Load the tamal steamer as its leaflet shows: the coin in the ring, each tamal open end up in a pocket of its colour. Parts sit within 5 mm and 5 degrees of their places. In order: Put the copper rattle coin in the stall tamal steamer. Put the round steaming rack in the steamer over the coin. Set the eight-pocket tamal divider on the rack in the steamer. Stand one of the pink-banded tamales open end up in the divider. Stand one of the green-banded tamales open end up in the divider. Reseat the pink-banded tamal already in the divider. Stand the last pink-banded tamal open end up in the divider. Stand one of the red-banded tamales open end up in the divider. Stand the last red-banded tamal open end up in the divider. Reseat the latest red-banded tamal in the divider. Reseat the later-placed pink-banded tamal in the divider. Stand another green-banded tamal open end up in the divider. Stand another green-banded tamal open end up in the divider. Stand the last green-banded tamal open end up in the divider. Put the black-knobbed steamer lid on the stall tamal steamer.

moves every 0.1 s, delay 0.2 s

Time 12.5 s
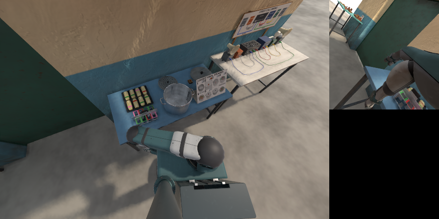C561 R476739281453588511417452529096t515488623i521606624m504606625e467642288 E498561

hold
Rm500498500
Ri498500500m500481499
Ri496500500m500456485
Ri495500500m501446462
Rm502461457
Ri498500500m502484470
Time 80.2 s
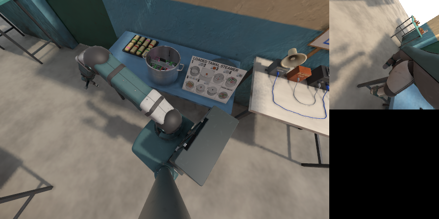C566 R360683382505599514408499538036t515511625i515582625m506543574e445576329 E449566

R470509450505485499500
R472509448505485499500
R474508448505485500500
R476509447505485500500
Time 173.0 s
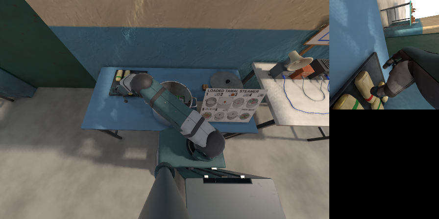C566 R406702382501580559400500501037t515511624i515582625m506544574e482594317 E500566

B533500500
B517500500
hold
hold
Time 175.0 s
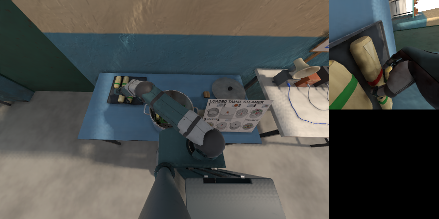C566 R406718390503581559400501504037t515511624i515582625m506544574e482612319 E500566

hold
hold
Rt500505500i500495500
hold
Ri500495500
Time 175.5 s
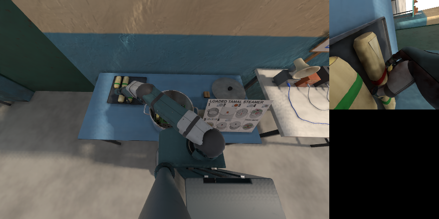C566 R406720391503581559400500505037t515511624i515582625m506544574e482615319 E500566

Rt500504500i500495500
Ri500495500
Rt500499500i500499500
Rt500503500i500497500
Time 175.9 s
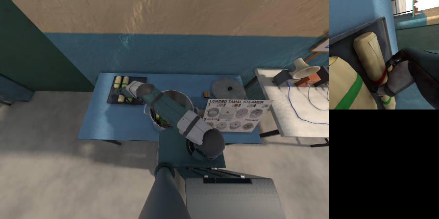C566 R406720391503581559400500505029t516516624i515576625m506544574e482615319 E500566

Rt500506499i500495499m500500497
hold
Rt500507499i501493499m500500497
Rm500500497
Rm500500497
Rm500500497
R500493498
R500480495m500500497
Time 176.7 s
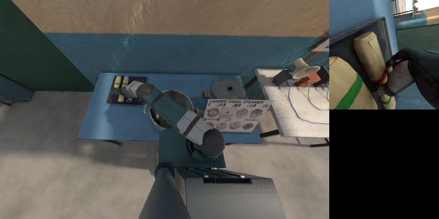C566 R406720391503581559400500505026t515517624i515574625m506544569e482615319 E500566

R500469491498500500500
R500465487
R499466483497500500500
R499469479496500500500
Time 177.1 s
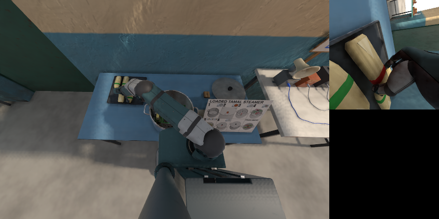C566 R406713389503581558400500505026t515517624i515574625m506544566e482607319 E500566

R499472475495500499500
R499476473495500499500
R500474476495500500500
R502469483496501500500
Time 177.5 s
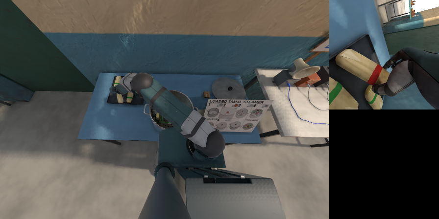C566 R406700380503584554400500505026t515517624i515574625m506544565e482592315 E500566

R513466496496504501500
R529468510494509501500
R541472519492514501500
R547477523492516502500
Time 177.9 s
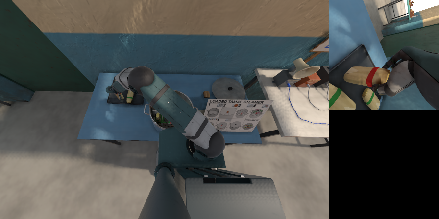C566 R408688373503587549400500507026t515518624i516573625m506544565e485579311 E500566

R550480525492517502500
R550482525492517502500
R550484525492517503500
R549485525493518503500
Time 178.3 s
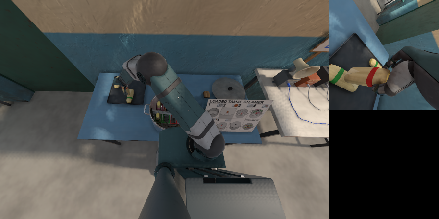C566 R426678381510592538404499529026t515518624i516573625m506544565e495568312 E500566

R549486522493518504500
R549486519494518504500
R549486516494517504500
R548486513494517504500
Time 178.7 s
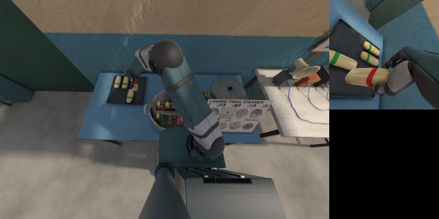C566 R446672390513596525415498552026t515518624i516573625m506544565e506560315 E500566

R548487511495518505500
R548487509495518506500
R547487507495518506500
R547487505496518506500
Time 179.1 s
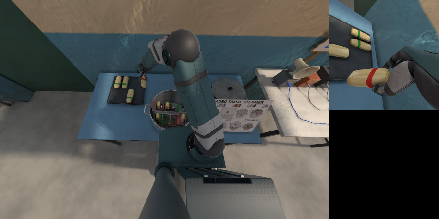C566 R465667395511598514431498572026t515518624i516573625m506544565e516554315 E500566

R546487503497517506500
R546487502497517506500
R546487500497518506500
R545487499497518507500
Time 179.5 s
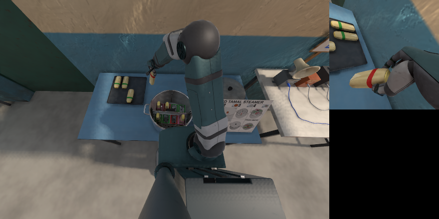C566 R482662396505600506449497586025t515518624i516573625m506544565e525548312 E500566

R545487497498518507500
R544488496499517507500t502506499i500495499m500501500
R544488494499517507500
R543487493499517507500
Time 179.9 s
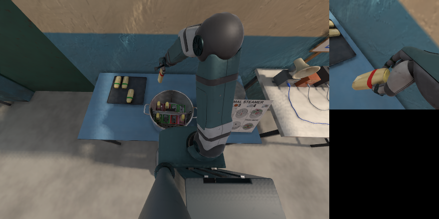C566 R502656395495600502477497597025t515518624i516573625m506544565e533543307 E500566

R543487491500518507500
R543487489501518507500
R543487488501518507500
R541487486501517507500
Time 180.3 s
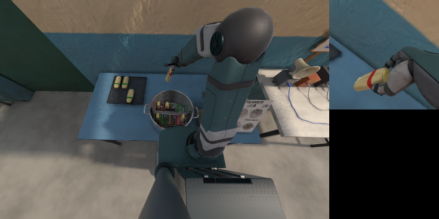C566 R519651392485599504502496600026t517518624i515573625m506545565e540538300 E500566

R541487485502517507500t499506500
R541487483503517507500
R540486481503517507500
R539486480503517507500
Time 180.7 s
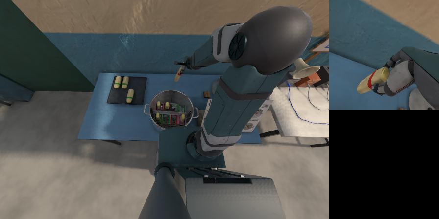C566 R535646387476596512528495596025t516518624i515573625m506545565e546534291 E500566

R538487478504517507500
R537487477505517507500
R532488478504515506500
R526490482503512504500
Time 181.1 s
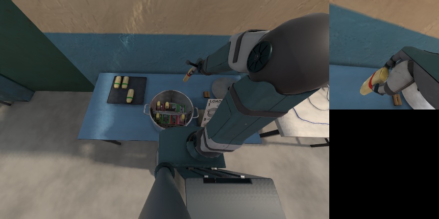C566 R550640379470592524551495586025t515518625i515573625m506545565e548531279 E500566

R517494488502508502500
R509497495
hold
hold
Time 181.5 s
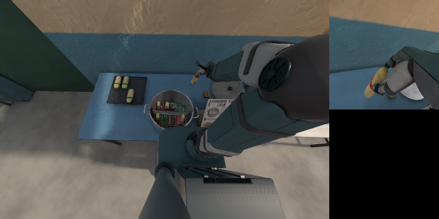C566 R560636372469589534566495575025t515519625i515573625m506545565e548530270 E500566

hold
B497500503
B487500514
B473499530
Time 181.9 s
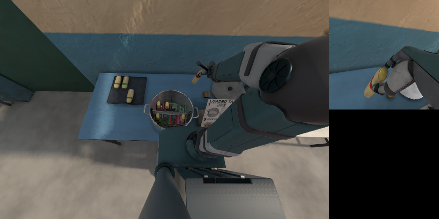C566 R561636371469589534567495574025t515519625i515573625m506545565e548530269 E500566

R499498496501500500500 B460498545
B449497556
R499499498 B442497563
B438496567
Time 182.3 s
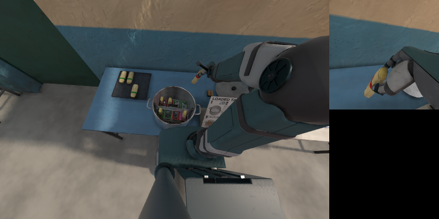C566 R561636371469589534567495574025t515519625i515573625m506545565e547530266 E500566

B437496569
B440496565
B447497557
B457498546
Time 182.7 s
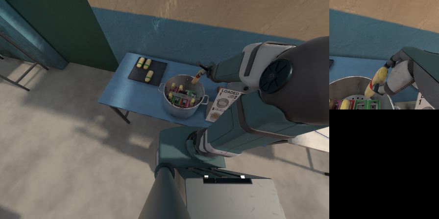C566 R561636371469589535567494574025t515519625i515573625m506545565e548530269 E500566

B469499532
B484500517
R501501502
hold
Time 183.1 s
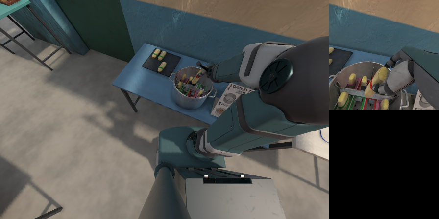C566 R561636371469588535567494574025t515519625i515573625m506545565e548530268 E500566

hold
hold
hold
hold
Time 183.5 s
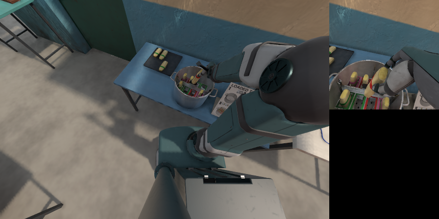C566 R561636371469589534567494574025t515519625i515573625m506545565e548530269 E500566

hold
R500499500
hold
hold
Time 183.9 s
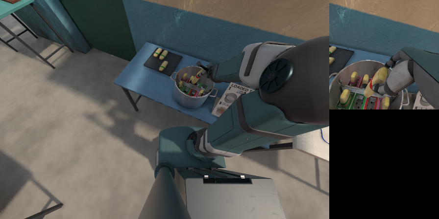C566 R561636371469589535567494574025t515519625i515573625m506545565e548530269 E500566

R500516501497496497500
R500533501495493493500
R500546502493490491500
R500548502493488490500
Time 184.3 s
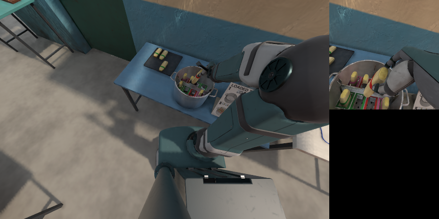C566 R561638372470590533565494576025t515519625i515573625m506545565e548530272 E500566

R500540501494489491500
R500529500496492494500
R500517500498496496500
R500507500499498498500
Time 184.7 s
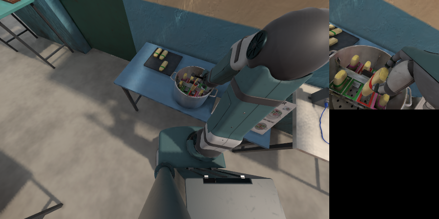C566 R561657371478596519552495585025t515519625i515573625m506545565e552534290 E500566

hold
hold
R502504498500501500500
R504508497
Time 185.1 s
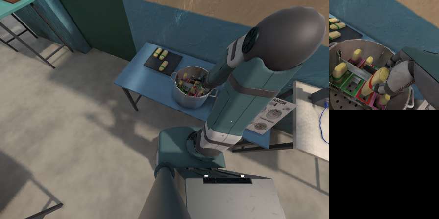C566 R561662371481597516548495588025t515519625i515573625m506545565e553536295 E500566

R504511497500502500500
R504511497
R503514498
R502516500
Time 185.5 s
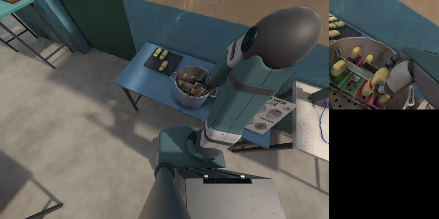C566 R562664371481597517549495587025t515519625i515573625m506545565e554537297 E500566

R501519501
R501520500
R501520500
R501519501
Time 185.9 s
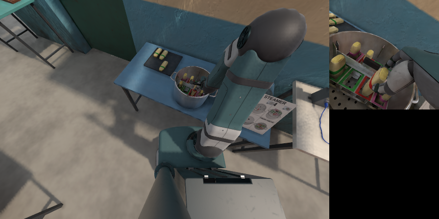C566 R563670370481597517550495587025t515519625i515573625m506545565e556541304 E500566

R501518501
R501517501
R501515500
R501512500
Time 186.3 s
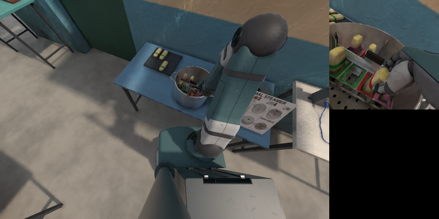C566 R564679371481597517550495587025t515519625i515573625m506545565e558546313 E500566

R500506500t502506499
R500502500
hold
hold
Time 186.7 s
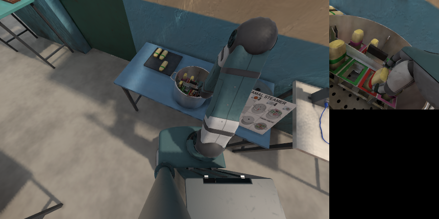C566 R564685371481597517550495587025t516519625i515573625m506545565e559550317 E500566

Rt500504500i501496500
R499500500500501501500t500501500i500498500
R498500499t500499500i500501500
R499500499500500500500t500497500i500503500
R499500499t500497500i500503500
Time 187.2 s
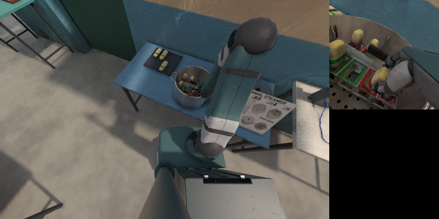C566 R564685371481597517550495587025t517519625i515574625m506545565e559550318 E500566

hold
hold
hold
R500489499t500498500i500502500
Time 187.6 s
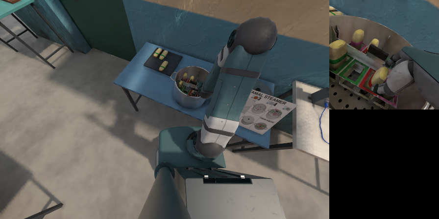C566 R563685371480597517550495586030t516516625i515577625m506545565e558550318 E500566

R500479498
R499474497i500501500m500500502
R498473498500499500500m500499504
R497470502t499500500i500501500m500499505
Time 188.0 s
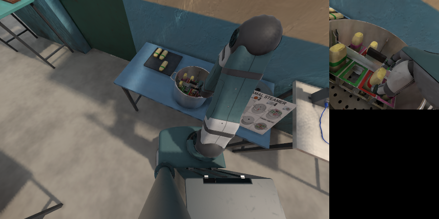C566 R563680370480597517550495586032t516514625i515579625m506545565e558547313 E500566

R496468503500499500500m500500505
R496471503500499500500m500500505
R497477503500499500500
R498487503
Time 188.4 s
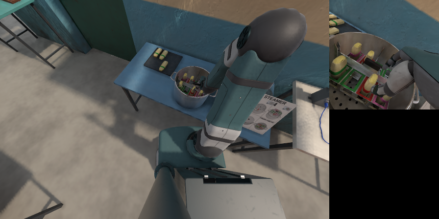C566 R562670370480597517549494587033t516514625i515579625m506544570e554539301 E500566

R499495501
hold
R499500500
hold
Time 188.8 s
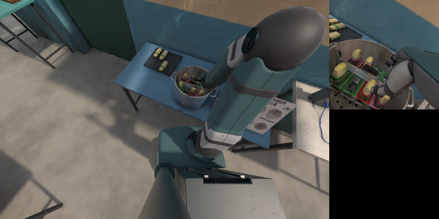C566 R561662371480597517548494587033t515514625i515580625m506544574e553536295 E500566

hold
R500514500
R499528501500499500500
R499536502
R499534501
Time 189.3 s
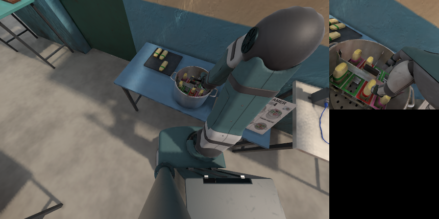C566 R561664371480597517548494587033t515514625i515580625m506544574e553537297 E500566

R499526500500499500500
R500519500
R501516500500500500500
R501515500
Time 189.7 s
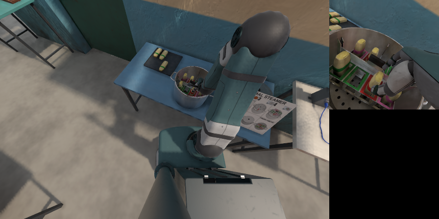C566 R561676372480597516548495588033t515514625i515580625m506544574e556544311 E500566

R500515501
R500514501
R501509501
R501503500
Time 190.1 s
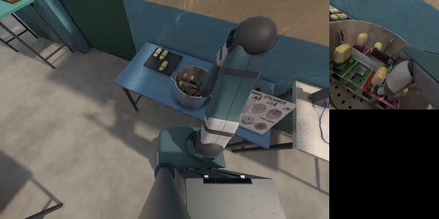C566 R561684372480597516547495588033t515514625i515580625m506544574e557549317 E500566

hold
hold
Rt500505500i500495500
hold
Rt500505500i500499500
